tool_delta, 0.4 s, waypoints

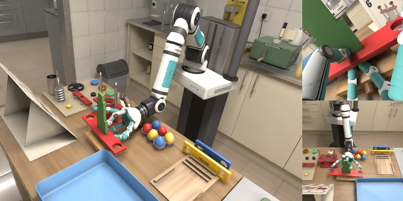R -119 580 702, -76 15 -63, 11 99 10, 24, tips 0 -22 147, 108 -35 133, 12 15 146, -12 15 146, -108 -35 133. Base. Camera 657, 5 52 85, 100 -9 0

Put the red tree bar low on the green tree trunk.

R493498473494502497506t500500499i505499496m502504501r498504502l495499496 B500501500
